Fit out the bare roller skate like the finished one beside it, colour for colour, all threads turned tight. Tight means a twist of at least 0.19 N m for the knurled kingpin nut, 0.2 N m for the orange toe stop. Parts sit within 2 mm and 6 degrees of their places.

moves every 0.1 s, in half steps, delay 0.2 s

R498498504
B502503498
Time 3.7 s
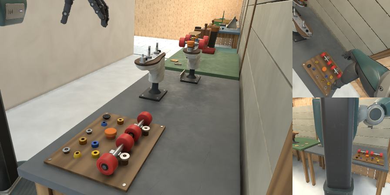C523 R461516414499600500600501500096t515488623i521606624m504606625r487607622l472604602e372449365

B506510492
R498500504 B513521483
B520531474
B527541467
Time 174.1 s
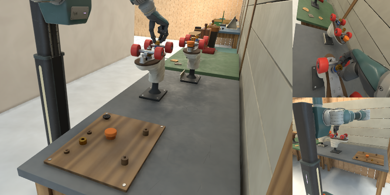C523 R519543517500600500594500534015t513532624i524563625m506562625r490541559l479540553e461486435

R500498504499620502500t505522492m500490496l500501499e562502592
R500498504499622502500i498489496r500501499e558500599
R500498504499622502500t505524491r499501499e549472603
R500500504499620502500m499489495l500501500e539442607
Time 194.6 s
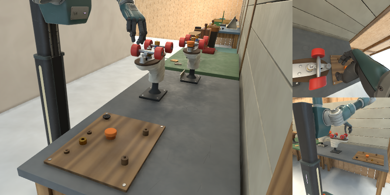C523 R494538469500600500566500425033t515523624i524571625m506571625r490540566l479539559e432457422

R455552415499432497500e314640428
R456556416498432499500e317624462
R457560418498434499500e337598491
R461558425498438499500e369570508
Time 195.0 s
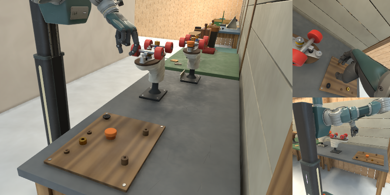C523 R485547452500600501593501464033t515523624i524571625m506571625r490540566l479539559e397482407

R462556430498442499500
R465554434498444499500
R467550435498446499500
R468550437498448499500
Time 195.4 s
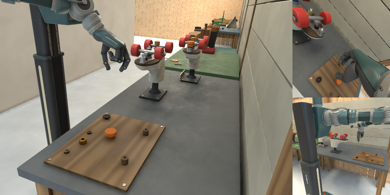C523 R477559437499600501600501506033t515523624i524571625m506571625r490540566l479539559e376492409

R468548440498448499500
R467550439498448499500
R466552437498446499500
R462558430498440499500
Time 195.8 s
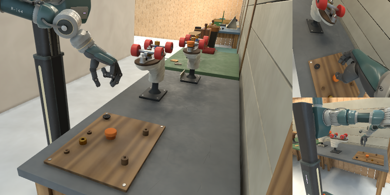C523 R470569424499600500592500540033t515523624i524571625m506571625r490540566l479539559e373494410

R460562427498434499500
R460560427498434499500
R463558433498438499500
R474552450498454499500e559524495
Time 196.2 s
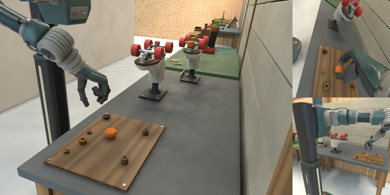C523 R462582409500600500567500574033t515523624i524571625m506571625r490540566l479539559e382494408

R484548471500472500500e544528498
R490536490e525524500
R496522498
hold
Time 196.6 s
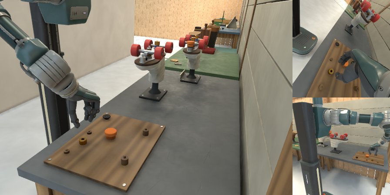C523 R458592400500600501544499590033t515523624i524571625m506571625r490540566l479539559e391498407

hold
hold
hold
hold
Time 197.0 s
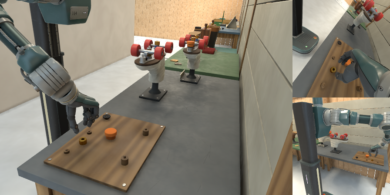C523 R458594400500600500544500590033t515523624i524571625m506571625r490540566l479539559e392499407

R498498504498498499500
hold
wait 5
R498510504
R496526503
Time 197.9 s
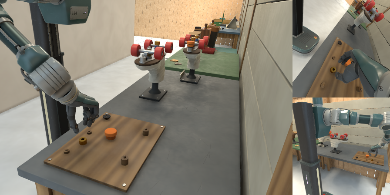C523 R458594400500600500544500590033t515523624i524571625m506571625r490540566l479539559e391499407

R496538503
R498538504500502500500
R498534504
R498530504
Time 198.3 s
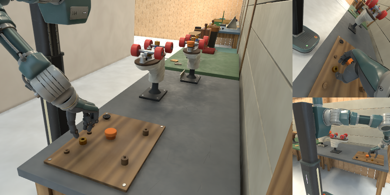C523 R457601400500600500544500590033t515523624i524571625m506571625r490540566l479539559e394501407

R499522502
R499514502
hold
R498500504
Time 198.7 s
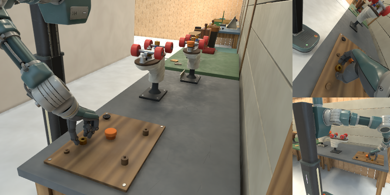C523 R457606400500600500544500590033t515523624i524571625m506571625r490540566l479539559e397504407

hold
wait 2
Rt500505500i500495500m500495500
hold
Ri500495500m500495500
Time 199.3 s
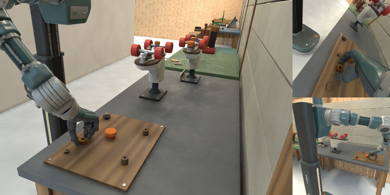C523 R457606400500600500544500590031t515524624i524570625m506570625r490540566l479539559e397504407

Rt500504500i500495500m500495500
Rt500504500i500496500m500496500
Rt500503499i500498499m500498499
Rt501518494i499492497m499492496r500501498l500501498
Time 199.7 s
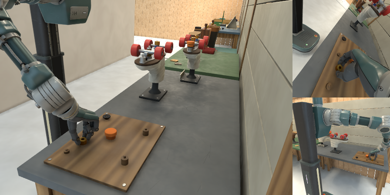C523 R457606400500600500544500590020t515529625i524564625m507564626r490540566l479539559e397504407

Rt503532486i498485494m499485493r500500497l500500497
R499496502t504536483i497483494m499483492l501500497
R499490502t505535483i497481493m499481491r500500497l501501497
R499482502t505534484r500500497l501501498
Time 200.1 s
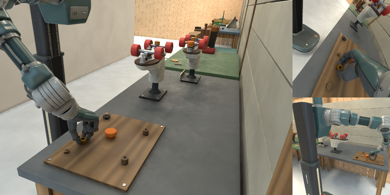C523 R457606400500600500544500590015t515533623i524563625m506563625r490540563l479539557e397504407

R498476504t505532485i497482493m500482492l500500498
R499464506t504529487i496484494m501485493r500500497l500500498
R502444508500498500500t503525490i497487496m501488495l500500498
R511426522500496500500t503521492i497489496m500489495r500501497l500501498
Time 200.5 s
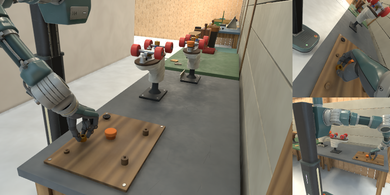C523 R457602400500600500544500590014t515533623i524562625m506563625r490540560l479540554e394502407

R522416543500494500500t503519494i498490497m500491496l500501498
R531412562500492500500t502516495i498491497m500492497
R535412571502492501500t502515495r499501499l500501499
R539412573502492501500t502514495i498492497m500493497l500501499
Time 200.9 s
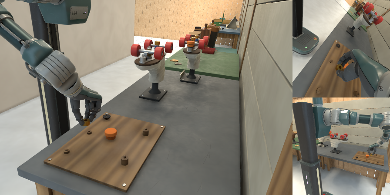C523 R461586407500600500541500591016t515532624i524563625m506563625r490541557l478541552e388497407

R539414573500490500500
R539412573500490500500t502518494i498490497m500491496r500501499
R536412573500490500500t503524491i498487496m500489495
R537414572500490500500t503527489i498486495m500487494r500501499
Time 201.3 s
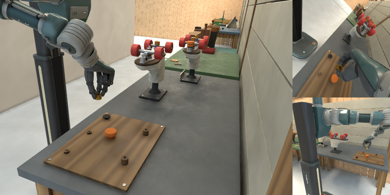C523 R469569421500600500535500594016t515531623i523563625m506563625r490542557l478542551e388494407

R539414573500490500500
R539414573502490501500t503526490e540474501
R539412573502492501500t503525490r500501500e543468500
R538414574500492500500t503523491i498487496m500488495
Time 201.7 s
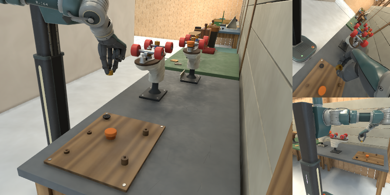C523 R477552435500600500528500596015t515532623i524562625m506563625r490542556l478542551e394491407

R538418577500490500500t502521492i498489496m500489495
R541426581500488500500t502520493m500490496
R546438588502488501500t502518494i498490497m500491496
R551454595500488500500t502517494i498491497e582472516
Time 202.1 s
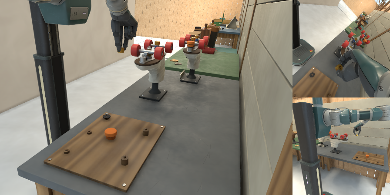C523 R486535449500600500522501598015t515532623i524562625m506563625r490543556l478542551e405485407

R553468601501488498500t502517495m500492497e590474523
R554482603501486498500t502516495e591480528
R554496603502486501500t502517495e595490535
R553506601500486500500e594494541
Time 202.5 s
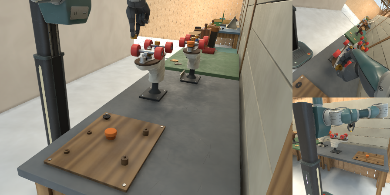C523 R497528469500600500513500599016t515531624i524562625m506563625r490543556l478542551e423479411

R552508598501488498500e588496544
R544512584501490498500e573500541
R531518562500492500500e555504534
R517520536t503516495
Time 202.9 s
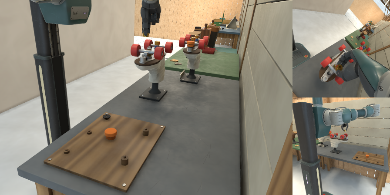C523 R508530487499600500504500600016t515531624i524562625m506563625r490543556l478542551e442478420

R507518517i498492497
R499512506501500498500
hold
hold
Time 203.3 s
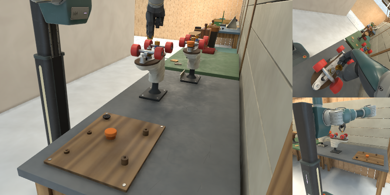C523 R510534492499600500502500600016t516531624i524562625m506563625r490543556l478542551e446479423

Rt502518494i498490497
hold
hold
hold
hold
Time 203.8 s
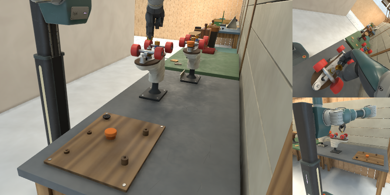C523 R510534492500600500502500600016t516531624i524563625m506563625r490543556l478542551e446479422

hold
R499510502
R499520502
R500526500
R499524502
R499518502
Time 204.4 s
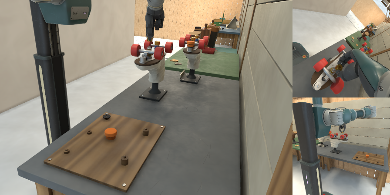C523 R510537492499600500502500600016t516531624i524563625m506563625r490543556l478542551e446481422

R498512504
R499506502
R498506504
R498506504
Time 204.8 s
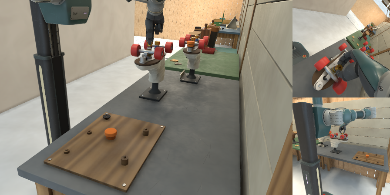C523 R510540491500600500502500600016t516531624i524563625m506563625r490543556l478542551e446483422

R498506504
R499504502
hold
hold
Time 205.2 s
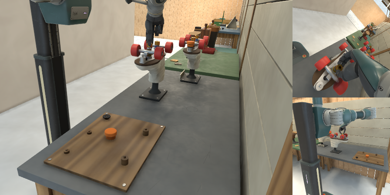C523 R510542492500600500502500600016t516532624i524563625m506563625r490543556l478542551e446484422

R498500504498502499500t502526489i497485495m499487494
R497500505498506499500t503531486i497483494m499484493
R497500505500514500500t504533485i497481493m499483492
R500500504500528500500i497482493e486484493
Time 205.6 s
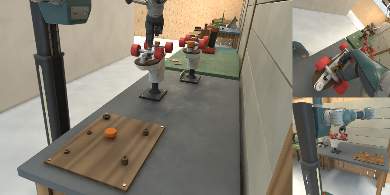C523 R510542492500600500503500600015t515532624i524562625m506563625r490543556l478542551e446483422

R500500504500556500500i497483494
R500500504500580500500t504529488i497486495m499486494
R500498504501584498500t503527489i497487495m499487494e462434491
R500498504500574500500t503524491i497488496m500488495
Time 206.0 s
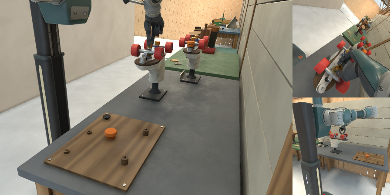C523 R510542492500600500538500593015t515532624i524561625m506562625r490543556l478542551e440478419

R500498504500566500500t503522492i498489496m500489496e488418518
R500500504502564501500t503521493m500490496e495434522
R498500504500562500500t503520493i498490496m500491496e497470510
R498500504499560502500e504514497
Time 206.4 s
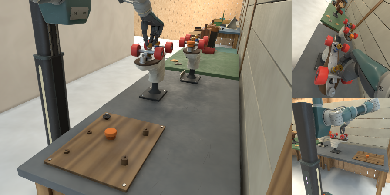C523 R510542492500600500573500569015t515531624i524562625m506562625r490543556l478542551e437463422

R498500504500562500500i498491497e507544486
R498500504500576500500t504523492i498489497m500489496e524548497
R500500504500592500500t505527489i498486495m500487494
R500500504502604501500
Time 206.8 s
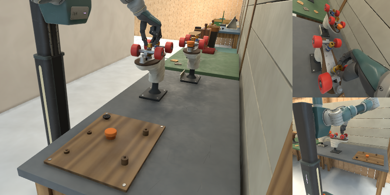C523 R510542492500600500597500525016t514532624i524562625m506563625r490543556l478542551e439468421

R500500504502608501500t504525490i497487495e571492558
R500500504500610500500t505525491m499488495
R500500504499610502500e577492577
R499500502501610503500t505524491i498488496e569486584
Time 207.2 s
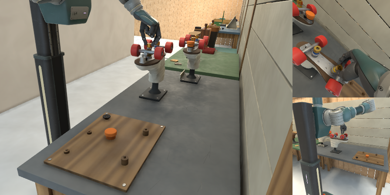C523 R510542492500600501593500463015t514531624i524561625m507562625r490543556l478542551e453467432

R499500502501610503500
R496500503499610502500t505523492i498489496m500489496e552502573
R496502503501610503500t505522492e544498571
R496502503501610503500e534494563
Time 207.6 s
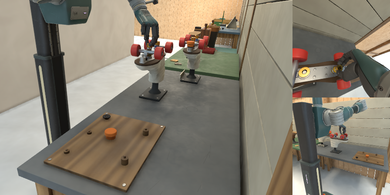C523 R510542492501600500543500410015t514531624i524561625m506562625r490543556l478542551e465466446

R496502503501610503500t505521493m500490496e527488560
R495502504500596504500e517478554
R494502506501576503500e504436577
R497500505502556501500e494424583
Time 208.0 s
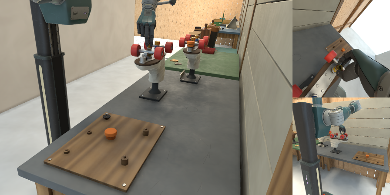C523 R510542492501600500470500405016t515531624i524561625m506562625r490543556l478542551e471463458

R497500505502540501500t502524492e494440571
R498500504502522501500t502525491i498488496m499490496e498474542
hold
hold
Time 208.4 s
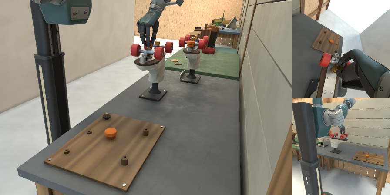C523 R510542492500600499438500422016t516531624i524562625m506562625r490543556l478542551e470451472

Rt503523491
hold
Rt501515495i498492497m500493497
Rt500503499i500498499m500498499
R496498503500496500500t500499500i500501500m500501500
R498496504500488500500t500499500i500501500m500502500e501506489
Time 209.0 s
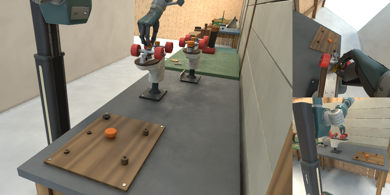C523 R510542492500600500437500422016t516531624i524562625m505562625r490543556l478542551e470450472

R498494504500472500500t500499500i500502500m500503500
R497496501500440500500t500498500i500502500m500503500e494504469
R497496501500410500500t499494500i500506500m500506500r500499502l500499501e487506452
R497498501500394500500t499494500r500500504l501497503e486520429
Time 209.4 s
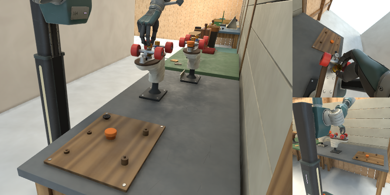C523 R510541492500600500454500411022t516528624i524565625m505565625r490543556l478542551e469450469

R499498502498392499500t499496500i500503500m501503500r500499504l500499504e480524422
R501500503499392497500r500497504l500499503e475530414
R501500503499392497500r500497504l500501504
R499498502499392497500t500501500r500499504l501499504
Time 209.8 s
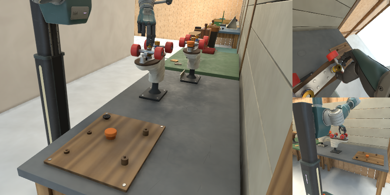C523 R510541492499600500527500404031t515523624i524570625m506570625r490542560l478540555e464454454

R499496502498392499500r500501504l501499504
R499498502498392499500r500500502e436504421
R499498502500392500500r500500502
R499500502500392500500e428516423
